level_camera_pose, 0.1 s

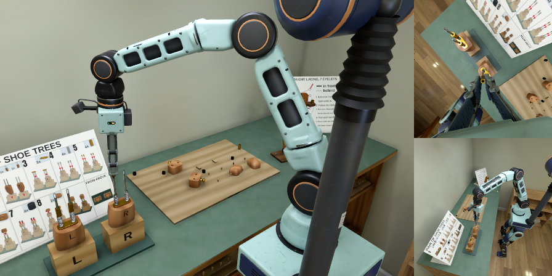R -243 512 787, -6 100 -2, -26 1 96, 12. Base. Camera 811, 1 47 88, 100 -3 0
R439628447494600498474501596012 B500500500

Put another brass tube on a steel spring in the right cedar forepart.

R439629447494600498474501596000
